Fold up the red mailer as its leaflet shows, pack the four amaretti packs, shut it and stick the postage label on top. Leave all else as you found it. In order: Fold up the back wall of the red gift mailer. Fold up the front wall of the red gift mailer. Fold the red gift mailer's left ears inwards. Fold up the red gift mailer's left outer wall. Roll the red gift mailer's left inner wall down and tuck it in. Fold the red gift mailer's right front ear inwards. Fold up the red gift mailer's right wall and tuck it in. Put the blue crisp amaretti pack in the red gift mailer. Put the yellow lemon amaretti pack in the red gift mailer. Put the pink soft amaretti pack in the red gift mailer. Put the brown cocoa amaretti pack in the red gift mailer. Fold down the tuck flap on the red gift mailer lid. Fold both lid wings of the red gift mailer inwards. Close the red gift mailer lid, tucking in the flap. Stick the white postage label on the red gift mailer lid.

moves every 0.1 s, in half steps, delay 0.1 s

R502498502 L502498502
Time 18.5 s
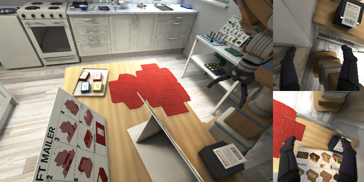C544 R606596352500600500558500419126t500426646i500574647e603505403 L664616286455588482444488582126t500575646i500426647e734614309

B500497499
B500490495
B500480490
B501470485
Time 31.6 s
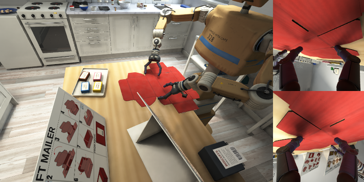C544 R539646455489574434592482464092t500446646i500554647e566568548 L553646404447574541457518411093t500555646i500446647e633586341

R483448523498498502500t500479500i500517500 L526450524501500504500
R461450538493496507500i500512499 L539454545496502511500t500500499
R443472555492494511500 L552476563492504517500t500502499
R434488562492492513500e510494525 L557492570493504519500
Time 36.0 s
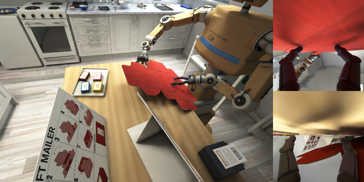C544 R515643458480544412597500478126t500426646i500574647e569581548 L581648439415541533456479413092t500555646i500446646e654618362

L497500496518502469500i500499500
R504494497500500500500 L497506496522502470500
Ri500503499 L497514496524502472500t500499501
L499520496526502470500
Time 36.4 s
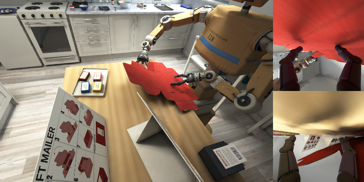C544 R515644458480544412597501478126t500426646i500570648e569581548 L580647438424552539454499411094t500556645i500445647e647611355

R504490497i500506498 L501526496528504468500t500499502
R515476494500492498500i500507497 L504526497521504477500t500498502
R529462492500482498500i500508497 L506526499512504486500i500501500
R541460488504480497500i500508496e486460504 L508530501
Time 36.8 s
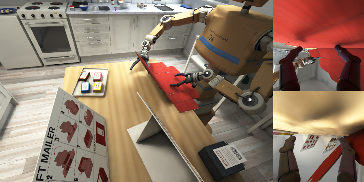C544 R517641458483543412598502482126t500426646i500570648e569580549 L580646438431557545455514412093t500555646i500445647e644604349

R549468487508482497500i500509496e489458506
R554476484512486496500i500509496
R556486482516492496500i500509496 L507530503
R558496479519504495500
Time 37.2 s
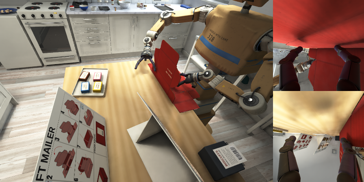C544 R527635455493549413600501493126t500426646i500573647e567573551 L580646437431557545454514412092t500554646i500446646e644603348

R558504481521512495500
R559510487520516497500
R553516490516516498500i500511495
R520506497504504499500i500513494
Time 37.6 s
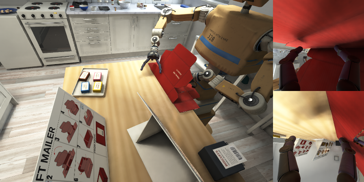C544 R538637451487560421599500484126t500426646i500571648e567568552 L580646437431557545454513412092t500554646i500446646e643603348

R477492505492490501500i500511495
R453488513486484502500
R448492518482484503500i500504498 Lt500501501
R450498519482490503500i500501500
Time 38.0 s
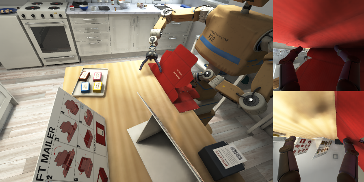C544 R533636452492556417599500490126t500426646i500580644e567569552 L580646437431557545454514412091t500554646i500446646e643603348

R450502519482498503500
R454510517486506502500i500499501
R455518513490514501500i500498501
R461524510494518501500i500497501
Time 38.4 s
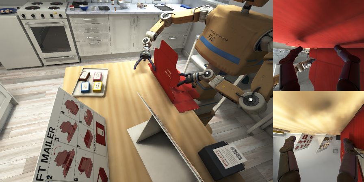C544 R522637456491546411600500490126t500426646i500579644e568574550 L580646437431557545454514412092t500554646i500446646e643603348

R467530507498522502500i500497501 Lt500501501
R480520503498516502500i500497501
R494506501i500497501
Ri500498501
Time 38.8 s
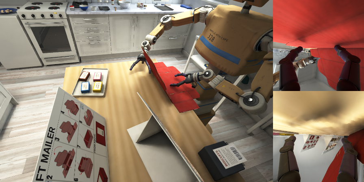C544 R516642457481543412598500479126t500426646i500576646e569580548 L580646437431557545454514412092t500554646i500446646e643603348

Lt500502500
hold
hold
R500498500 Lt500502501
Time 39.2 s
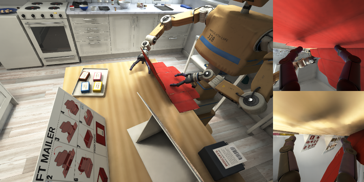C544 R516643457480543412598500478126t500426646i500574647e569581548 L580646438431557545454514412092t500555646i500446646e643603348

hold
R500498498
hold
hold
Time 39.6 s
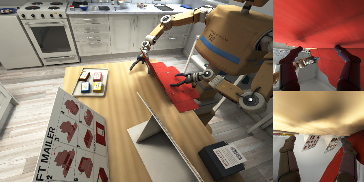C544 R515643457480543412598500478126t500426646i500574647e569581548 L580646438431557545454514412092t500555646i500446646e643603348

hold
R497500507510488499500
R492504515520478497500
R490504530522476497500
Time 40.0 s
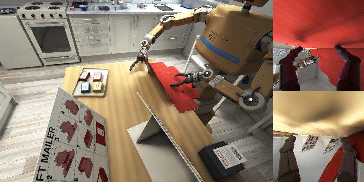C544 R515643458486548413599501484126t500426646i500574647e568580546 L580646438431557545454514412092t500555646i500446646e643603348

R495504547520482497500
R501502564514494498500 Lt500502501
R512498571508506499500
R535488558506516499500
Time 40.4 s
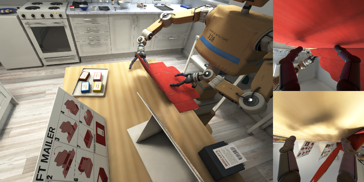C544 R515645470494558419600500492126t500426646i500574647e566574545 L580646437431557545454514412092t500554646i500446646e643603348

R554476539506526499500e530464595
R567470516504530499500
R572470495504534497500
R567474472506532497500
